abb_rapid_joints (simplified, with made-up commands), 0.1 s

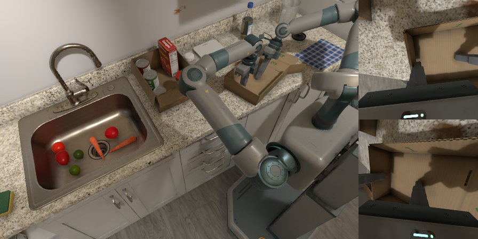R joints -36 122 30 119 140 -51 23, 477 -258 165, -4 53 -84, 7 -84 -53, 0. L joints 110 2 -90 100 -69 89 -78, 462 -106 202, 0 4 -100, 10 -99 -4, 0. Torso joints 565. Base. Camera -27 635 1113, 49 -33 -81, -64 -77 -8
T_ROB_R: MoveAbsJ [-36.3,122.3,29.5,119.5,139.9,-51.0,22.6], v10, fine, tool0;
T_ROB_R: g_MoveTo 0.0;
T_ROB_L: MoveAbsJ [110.3,2.0,-90.5,99.7,-69.4,89.1,-77.5], v10, fine, tool0;
T_ROB_L: g_MoveTo 0.0;
Set_torso [565.1];
Set_base [0.0,0.0,0.0];

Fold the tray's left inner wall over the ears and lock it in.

T_ROB_R: MoveAbsJ [-37.1,123.2,28.1,119.7,137.6,-50.0,23.2], v100, fine, tool0;
T_ROB_R: g_MoveTo 0.1;
T_ROB_L: MoveAbsJ [110.7,3.8,-88.9,100.5,-69.1,88.6,-77.9], v80, fine, tool0;
T_ROB_L: g_MoveTo 0.3;
Set_torso [564.1];
Set_base [-0.1,-0.1,0.0];
